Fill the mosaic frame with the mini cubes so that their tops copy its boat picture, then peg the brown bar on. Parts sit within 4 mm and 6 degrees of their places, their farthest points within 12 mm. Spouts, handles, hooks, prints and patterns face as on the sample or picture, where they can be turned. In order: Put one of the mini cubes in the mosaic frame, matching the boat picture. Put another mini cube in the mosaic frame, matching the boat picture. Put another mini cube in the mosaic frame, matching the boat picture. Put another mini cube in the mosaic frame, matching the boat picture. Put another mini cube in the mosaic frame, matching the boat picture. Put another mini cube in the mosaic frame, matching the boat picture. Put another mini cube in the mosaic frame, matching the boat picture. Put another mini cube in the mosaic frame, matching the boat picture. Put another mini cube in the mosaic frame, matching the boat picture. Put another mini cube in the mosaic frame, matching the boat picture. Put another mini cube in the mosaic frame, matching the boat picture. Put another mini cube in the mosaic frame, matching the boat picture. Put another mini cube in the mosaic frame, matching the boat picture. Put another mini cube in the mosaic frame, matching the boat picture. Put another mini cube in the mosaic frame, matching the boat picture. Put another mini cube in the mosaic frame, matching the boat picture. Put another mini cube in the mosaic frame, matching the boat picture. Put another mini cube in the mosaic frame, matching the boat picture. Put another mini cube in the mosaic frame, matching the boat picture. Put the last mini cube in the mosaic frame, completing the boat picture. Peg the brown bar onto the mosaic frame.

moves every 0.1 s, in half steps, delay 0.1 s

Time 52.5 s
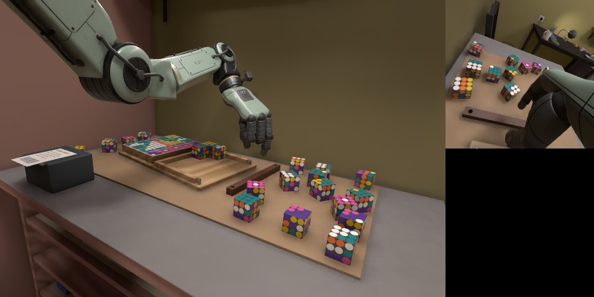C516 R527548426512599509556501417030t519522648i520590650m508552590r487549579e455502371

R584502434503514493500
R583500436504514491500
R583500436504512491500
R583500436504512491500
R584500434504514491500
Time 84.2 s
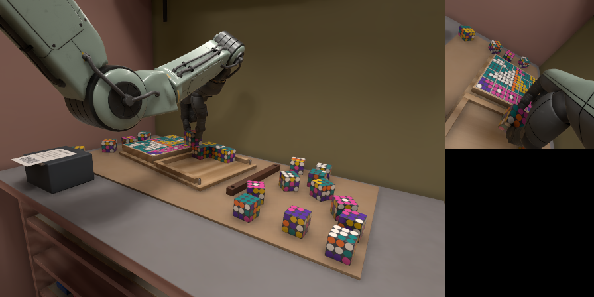C516 R479544449500600500436501577020t520529648i520582650m508554575r487552567e455510361

R493512508502482501500
R497508503500490500500
hold
hold
R500500500
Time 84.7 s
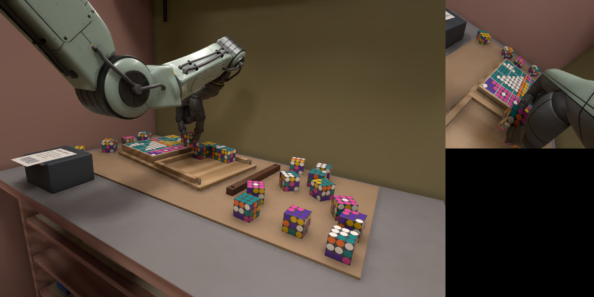C516 R477546451500600500425500566020t520529648i520582650m508554575r487552567e456507365

R502502501
R504514500
R504528500
R503536499
R503534499
R500530500
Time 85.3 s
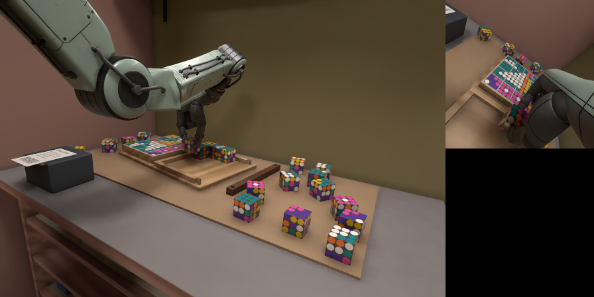C516 R478552451500600500425500566020t520529648i520582650m508554575r487552567e456508364

R499526502t501509498i501490498
R499518504t500503500i500497500
R500512504t500499500i500501500
R501506503
R500504500i500501500
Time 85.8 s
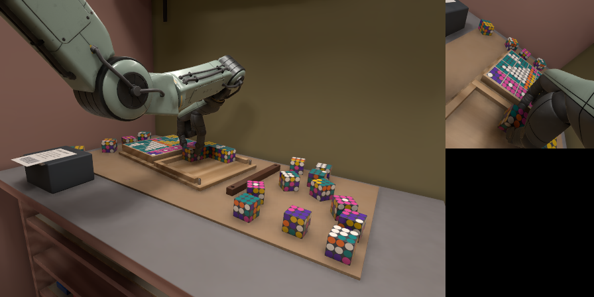C516 R478558451500600500425500566022t520528649i520584650m508554575r487552567e456508364

Rt500499500
Rt500497500i500503500
Rt500495500i500506500m500499504r500498503
Ri500504500m500499507r500497507
Rt499498500m500501508r500497508
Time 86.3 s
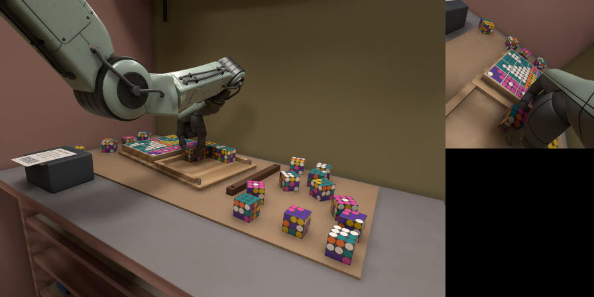C516 R478558451500600500425500566029t520523649i520589650m508553578r487551569e456508364

Rm500500507r500499507
R500498500m499500506r500500505
R500490500m499499505r500500503
R500480500
R500470500r500500501
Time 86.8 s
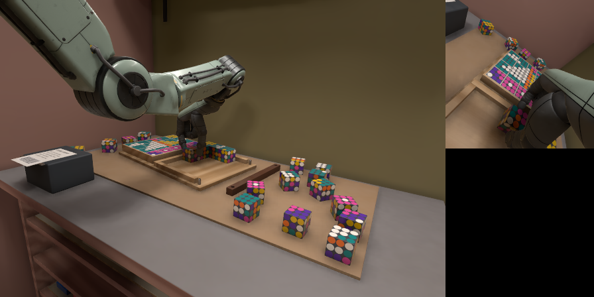C516 R478557451500600500425500566030t519522649i520590650m508552588r487549579e456508364

R503462499
R515464495503498499500
R530470488503496497500
R553484480504496495500
R573494473507496494500
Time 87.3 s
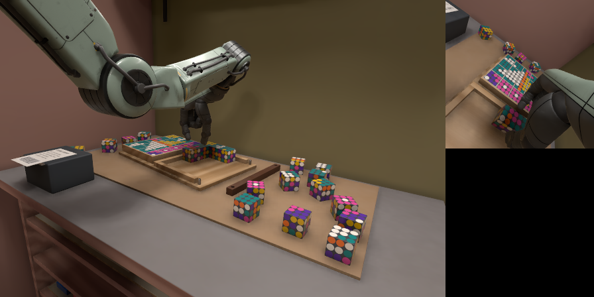C516 R483548450502600502423500564030t519522649i520590650m508552589r487549580e458507365

R589500466507496494500
R598500464507496494500
R603500463507496494500
R603500463507496494500
R603500463507496494500
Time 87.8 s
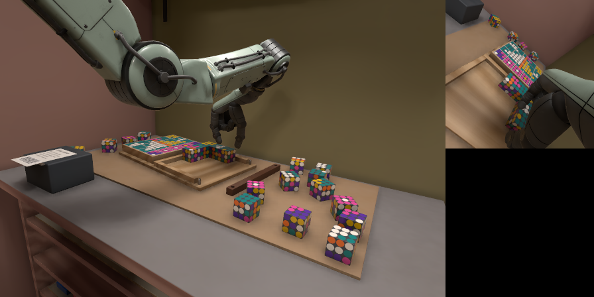C516 R509548440507599509421500561030t519522649i520590650m508552589r487549580e469502361

R603498461507496494500
R603498461507496494500
R598500464507496492500
R583500468507496492500
R568500475507496494500
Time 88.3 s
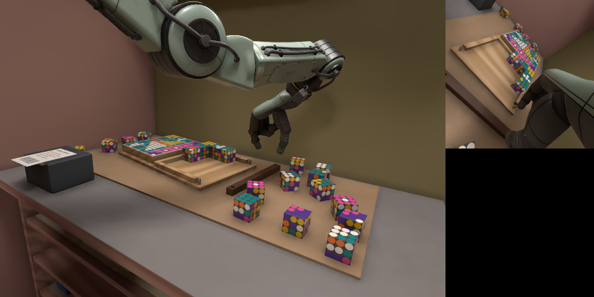C516 R537548430512598517419500558030t519522649i520590650m508552589r487549580e486489358

R545498483507496494500
R525498491
R510500495
hold
hold
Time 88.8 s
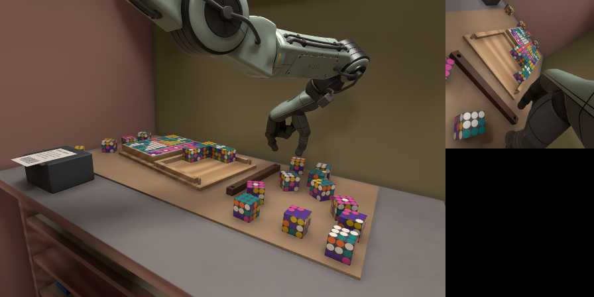C516 R546548427514597521417500556030t519522649i520590650m508552589r487549580e494481357

hold
hold
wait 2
Re500508500
R500498500e498514499
Re498520499
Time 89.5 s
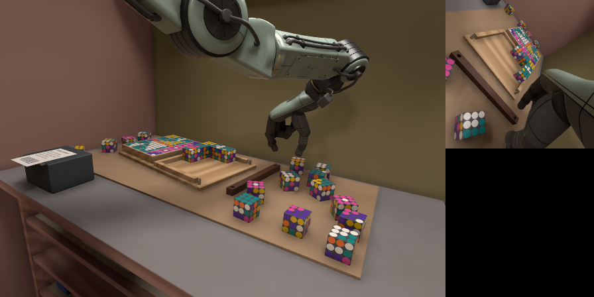C516 R546548427514597521417500556030t519522649i520590650m508552589r487549580e493482357

Re498524499
Re500528500
Re500530500
Re500534500
Re500536500
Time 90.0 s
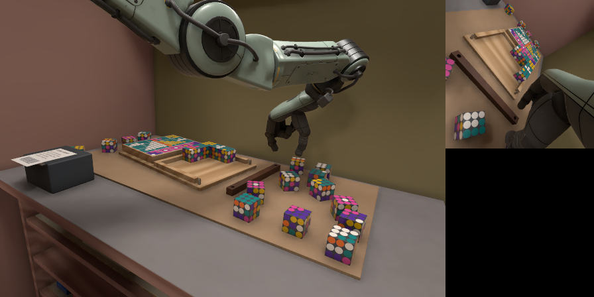C516 R546548427514597521417500556030t519522649i520590650m508552589r487549580e493489357

Re502536501
Re504534501
Re504534501
Re503532503
Re503530503
